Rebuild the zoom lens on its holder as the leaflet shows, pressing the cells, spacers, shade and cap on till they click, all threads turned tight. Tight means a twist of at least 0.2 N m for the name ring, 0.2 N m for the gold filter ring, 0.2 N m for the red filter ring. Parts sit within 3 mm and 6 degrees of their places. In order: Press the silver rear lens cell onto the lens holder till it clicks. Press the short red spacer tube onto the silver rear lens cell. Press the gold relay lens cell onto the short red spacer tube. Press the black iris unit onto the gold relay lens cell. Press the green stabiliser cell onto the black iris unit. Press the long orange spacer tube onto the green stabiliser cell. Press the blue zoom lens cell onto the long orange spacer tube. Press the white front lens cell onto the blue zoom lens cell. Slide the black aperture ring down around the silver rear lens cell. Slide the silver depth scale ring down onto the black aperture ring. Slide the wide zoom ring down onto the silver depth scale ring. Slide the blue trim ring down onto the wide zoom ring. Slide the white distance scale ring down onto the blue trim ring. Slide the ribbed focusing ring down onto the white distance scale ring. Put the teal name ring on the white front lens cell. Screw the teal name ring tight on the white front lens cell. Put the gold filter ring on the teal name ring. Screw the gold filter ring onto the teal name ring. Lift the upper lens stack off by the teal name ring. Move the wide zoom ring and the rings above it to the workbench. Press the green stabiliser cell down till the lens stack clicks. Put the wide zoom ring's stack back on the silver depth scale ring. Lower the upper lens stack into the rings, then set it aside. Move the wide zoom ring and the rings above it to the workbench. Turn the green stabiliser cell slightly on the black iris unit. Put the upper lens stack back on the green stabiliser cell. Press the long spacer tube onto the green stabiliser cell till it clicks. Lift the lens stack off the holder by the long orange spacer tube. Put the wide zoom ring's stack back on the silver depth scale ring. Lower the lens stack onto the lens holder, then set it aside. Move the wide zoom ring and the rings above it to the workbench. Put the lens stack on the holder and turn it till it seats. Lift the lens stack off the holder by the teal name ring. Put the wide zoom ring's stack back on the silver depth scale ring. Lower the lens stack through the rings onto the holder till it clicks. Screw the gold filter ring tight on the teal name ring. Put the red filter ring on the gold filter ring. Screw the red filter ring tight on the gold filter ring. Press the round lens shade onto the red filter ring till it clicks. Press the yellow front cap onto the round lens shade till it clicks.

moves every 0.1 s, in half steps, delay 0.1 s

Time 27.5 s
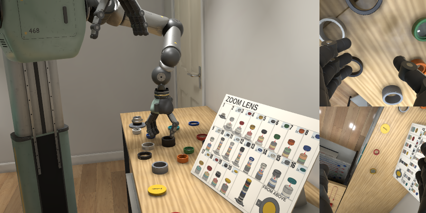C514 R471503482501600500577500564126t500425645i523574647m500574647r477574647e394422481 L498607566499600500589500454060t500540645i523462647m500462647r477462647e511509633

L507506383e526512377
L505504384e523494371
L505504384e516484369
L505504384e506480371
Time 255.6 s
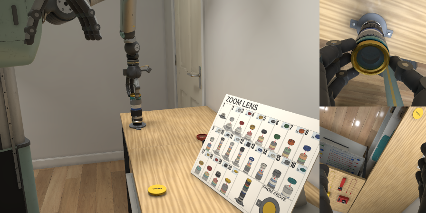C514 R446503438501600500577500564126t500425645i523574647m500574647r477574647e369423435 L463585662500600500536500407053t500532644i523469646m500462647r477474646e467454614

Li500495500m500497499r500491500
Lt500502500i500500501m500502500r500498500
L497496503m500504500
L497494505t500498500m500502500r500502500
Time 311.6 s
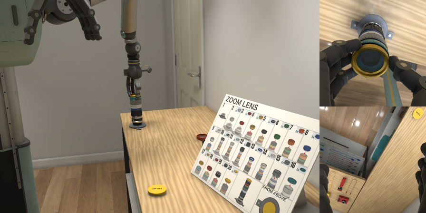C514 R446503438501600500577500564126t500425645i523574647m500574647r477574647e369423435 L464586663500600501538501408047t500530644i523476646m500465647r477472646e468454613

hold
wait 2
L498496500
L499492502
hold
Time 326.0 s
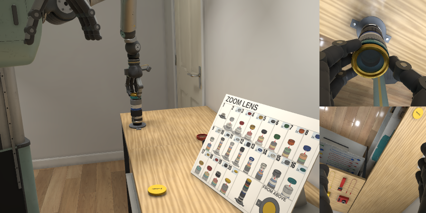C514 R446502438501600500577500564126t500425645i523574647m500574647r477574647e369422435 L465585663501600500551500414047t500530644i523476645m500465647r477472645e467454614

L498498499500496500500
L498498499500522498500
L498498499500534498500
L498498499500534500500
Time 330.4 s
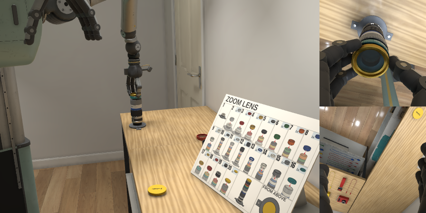C514 R446503438501600500577500564126t500425645i523574647m500574647r477574647e369422435 L464585663500600501540501408047t500530644i523476645m500465647r477473645e468454613

hold
L496498499
hold
L496498501
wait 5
L498498499
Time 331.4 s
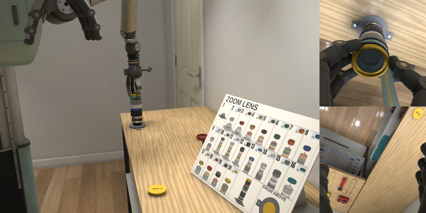C514 R446503438501600500577500564126t500425645i523574647m500574647r477574647e369422435 L464585663500600501540501408047t500530644i523476645m500465647r477473645e468454613

hold
L498500499
hold
L498502500
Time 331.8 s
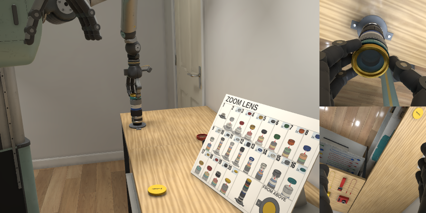C514 R446503438501600500577500564126t500425645i523574647m500574647r477574647e369422435 L464586663500600501540501408047t500530644i523476645m500465647r477473645e469455613

hold
L498500499
hold
hold
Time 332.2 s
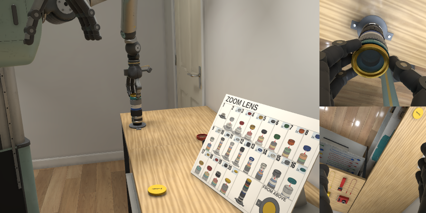C514 R446503438501600500577500564126t500425645i523574647m500574647r477574647e369422435 L464586663500600501540501408047t500530644i523476645m500465647r477473645e469455613

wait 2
L498506499
L498510499
L497510497
hold
L498510499498500500500
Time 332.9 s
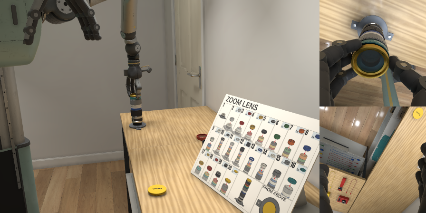C514 R446503437501600500577500564126t500425645i523574647m500574647r477574647e369422435 L464586663500600501540501408047t500530644i523476645m500465647r477473645e469455613

hold
hold
hold
L497514497
L497516497
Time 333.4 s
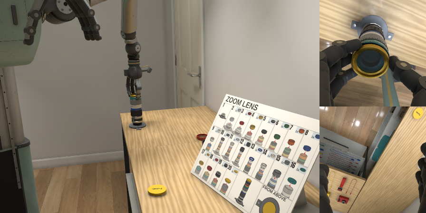C514 R446503438501600500577500564126t500425645i523574647m500574647r477574647e369422435 L464586663500600501540501408047t500530644i523476645m500465647r477473645e469455613

hold
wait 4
L499516496
L499518496
hold
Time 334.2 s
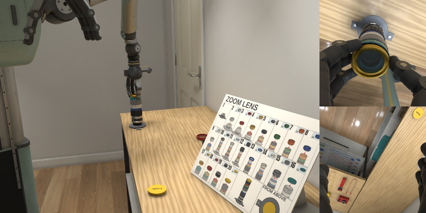C514 R446503438501600500577500564126t500425645i523574647m500574647r477574647e369422436 L464586663500600502540501408047t500530644i523476645m500465647r477473645e469456613

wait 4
L497512497
L498508499
L498504499
L498500499
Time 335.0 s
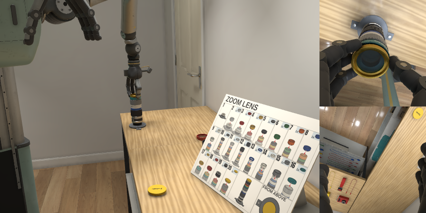C514 R446503438501600500577500564126t500425645i523574647m500574647r477574647e369422436 L464586663500600501540501408047t500530644i523476645m500465647r477473645e469456613

hold
L498500499
hold
hold
Lt500485496i500504499m500512498r500507499
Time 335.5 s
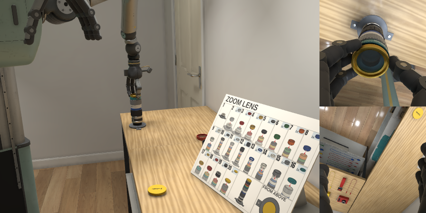C514 R446502438501600500577500564126t500425645i523574647m500574647r477574647e369422435 L464586663500600501540501408047t500530644i523476645m500465647r477472646e469455613

Lt500495499i500501500m500504500r500502500
Lt500501500i500499500m500499500r500499500
hold
Lt500501500i500499500r500499500
Lt500501500i500499500m500499500r500499500
Lt500503500i500497500m500497500r500497500
Lt500507500i500490500m500494500r500492500
Lt500507501i500487501m500494500r500491501
Li500490501m500497500r500491501
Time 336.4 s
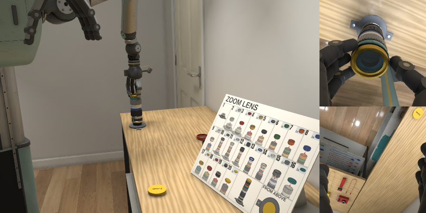C514 R446503438501600500577500564126t500425645i523574647m500574647r477574647e369422435 L464586663500600501540501408058t500535644i523469646m500459647r477466646e469455613

Li500496501m500501500r500497501
L496498501t500501500m500503500
Lt500503500i500498500m500501500r500499500
Lt500506500i500494500m500496500r500495500
L496498501t500506500m500496500
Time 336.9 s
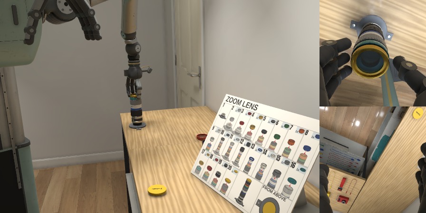C514 R446502438501600500577500564126t500425645i523574647m500574647r477574647e369422435 L464586663500600501540501408063t500540645i523461647m500459647r477461647e469455613

L496496501498500500500i500496500m500498500
L496498501
L496510501
L496522501
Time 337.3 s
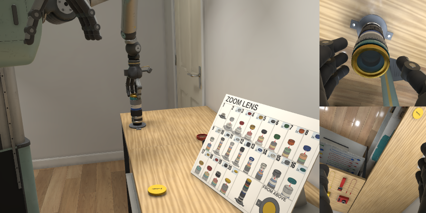C514 R446502438501600500577500564126t500425645i523574647m500574647r477574647e369422435 L464586663500600500540500408071t500544645i523457647m500456647r477457647e469456613

L496534501
L498544500
L500550500
L498548500e513556501
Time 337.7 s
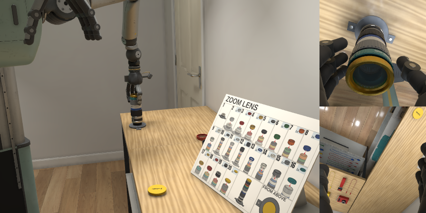C514 R446502438501600500577500564126t500425645i523574647m500574647r477574647e369422435 L464595663500600499540500408071t500545645i523457647m500456647r477457647e470463615

L496540501e517556494
L496532501t500498500i500502500m500502500r500502500e515546492
L496522501t500499500i500501500m500501500r500501500e507528496
L498512499t500494500i500503500m500503500r500503500e505518497
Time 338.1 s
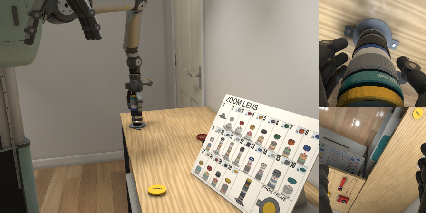C514 R446503438501600500577500564126t500425645i523574647m500574647r477574647e369423435 L464604663499600500540500408070t500544645i523457647m500457647r477457647e473474614

L498504500t500491499i500505500m500504500r500505500e502510500
Lt500495500i500503500m500502500r500503500e502504500
Lt500502500i500501500m500501500r500501500
Lt500504500i500499500r500499500
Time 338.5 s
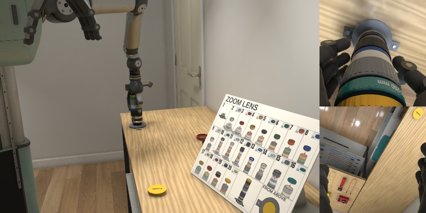C514 R446502438501600500577500564126t500425645i523574647m500574647r477574647e369422435 L464605663500600500540500408061t500538645i523461647m500459647r477461647e473476614

Lt500504500m500501500
L498496499t500503500
L496492501t500501500m500502500r500501500
L496494501t500499500
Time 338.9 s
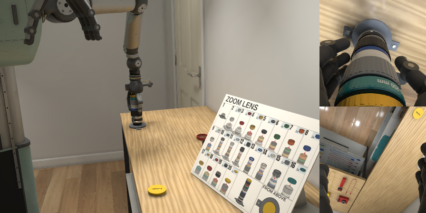C514 R446503438500600500577500564126t500425645i523574647m500574647r477574647e369422435 L464604663500600500540500408065t500542645i523460647m500459647r477460647e473476614

Lt500499500
hold
Lt500498500i500502500m500502500r500502500
Lt500495500i500505500m500505500r500505500
Lt500492500i500509500m500508500r500508500
Lt500489500i500511500m500500499r500511500
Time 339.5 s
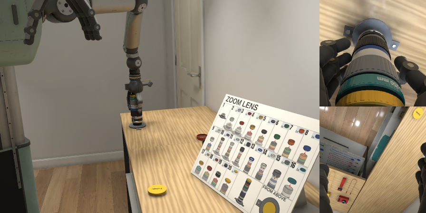C514 R446503438501600500577500564126t500425645i523574647m500574647r477574647e369422435 L464604663500600500540500408061t500540645i523462647m500462647r477462647e473475614

Lt500495500i500505500m500499500r500505500
Lt500501500i500505500r500505500
Lt500497500i500501500m500504500r500501500
Lt500492498i500503499m500507499r500504499
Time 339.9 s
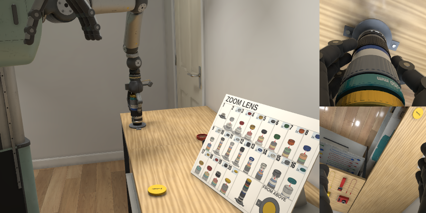C514 R446503438501600500577500564126t500425645i523574647m500574647r477574647e369422435 L464604663500600500540500408056t500536645i523471647m500462647r477469647e473475614

Lt500486497i500504499m500509499r500506499
Lt500486497i500504499r500507498
Lt500486497i500505499m500510499r500508498
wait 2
L498498500i500503499
L500498500
hold
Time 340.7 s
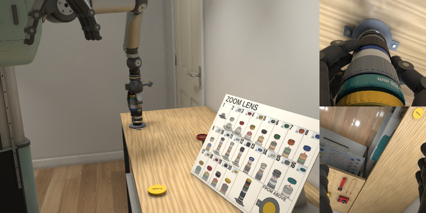C514 R446503438501600500577500564126t500425645i523574647m500574647r477574647e369422435 L464604663500600500540500408052t500534645i523473646m500464647r477470647e473475614

Le505504495
hold
hold
hold
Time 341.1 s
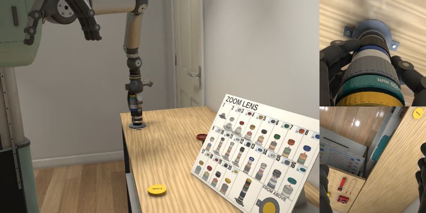C514 R446503438501600500577500564126t500425645i523574647m500574647r477574647e369423436 L464604663499600500540500408052t500534645i523474646m500463647r477470647e474476613

hold
hold
hold
L500498500
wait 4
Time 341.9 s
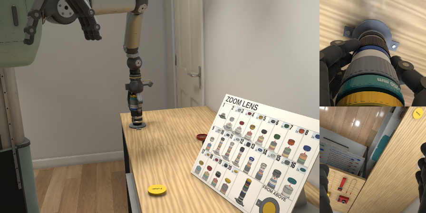C514 R446502438501600500577500564126t500425645i523574647m500574647r477574647e369423436 L464604663500600500540500409052t500534645i523474646m500463647r477470647e474476613

hold
hold
L500498500
hold
hold
hold
hold
hold
L502498500
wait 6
L502498500500514500500
L502498500500528500500
L502498500500532498500
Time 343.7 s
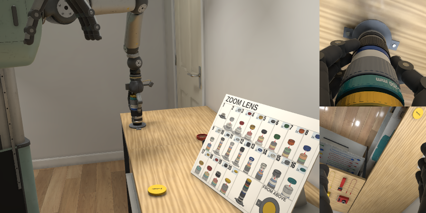C514 R446502438501600500577500564126t500425645i523574647m500574647r477574647e369423436 L464604663499600500534500406052t500533645i523474646m500463647r477470647e474476613

L502498501500528498500
L502498501500506500500
L502498501502482500500
L500498500502470500500
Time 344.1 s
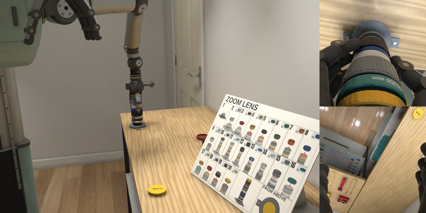C514 R446503438501600500577500564126t500425645i523574647m500574647r477574647e369423436 L465604663499600500524500403052t500533645i523474645m500463647r477470647e474476613

L498498500500468500500
L499498502500468498500
L498498500500472498500
L498498500500496500500
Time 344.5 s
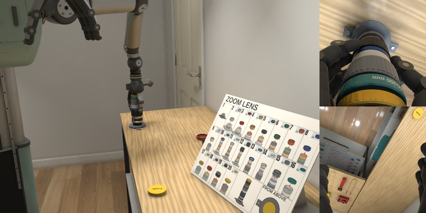C514 R446503438501600500577500564126t500425645i523574647m500574647r477574647e369423436 L465604663500600500546500411052t500533645i523474645m500463647r477470647e474476613

L498498500500518500500
L498498500500516500500
hold
L498498500
